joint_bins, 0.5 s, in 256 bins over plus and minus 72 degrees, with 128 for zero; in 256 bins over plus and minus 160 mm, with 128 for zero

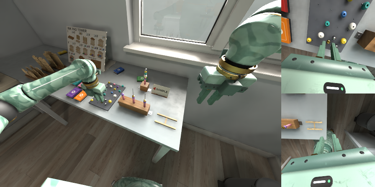R joints 136 47 -108 121 -100 101 -142, 439 -188 212, 0 1 -100, 0 -100 -1, 26. L joints 71 54 -60 105 113 -120 76, 512 297 42, 0 0 -100, -17 -98 0, 18. Torso joints 206. Base. Camera 205 11 476, 66 9 -74, 14 -99 0

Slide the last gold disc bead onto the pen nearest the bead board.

128 128 128 128 128 128 128 61 123 127 128 126 122 133 124 42 128 128 128 128
